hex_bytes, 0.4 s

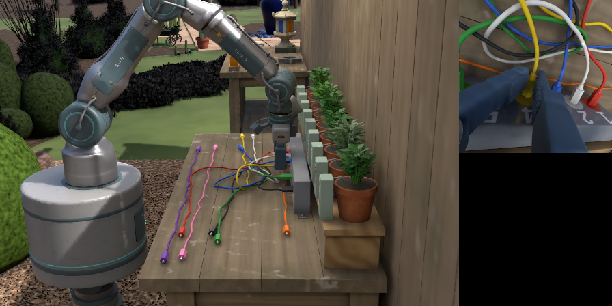R 131 566 1600, 1 97 22, 5 -22 97, 12. Base. Camera 610, -1 31 95, 100 3 0

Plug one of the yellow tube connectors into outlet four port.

7E18057FE8007F87FEFFF800800800
